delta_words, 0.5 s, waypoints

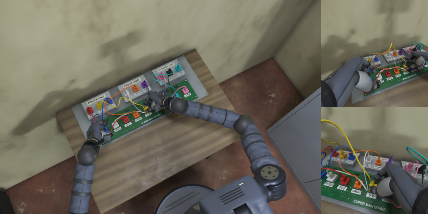R -32 1433 535, -49 85 -21, -39 0 92, 4, tips 14 32 125, 16 58 127, 7 45 63, -10 43 56, -22 42 51. L -192 1333 391, 49 83 27, 47 1 -88, 14, tips 15 -27 124, 15 -67 125, 7 -43 74, -10 -40 66, -21 -39 60. Base. Camera 1489, 2 94 35, 100 -3 0

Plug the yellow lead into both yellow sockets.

R down 3 tipaway 0 close 4t503523492i504477491m500500500r500501499l501499501 L away 1 tipaway 0 open 1t500500500i500500500m500500500r500500500l500500499 B500500500
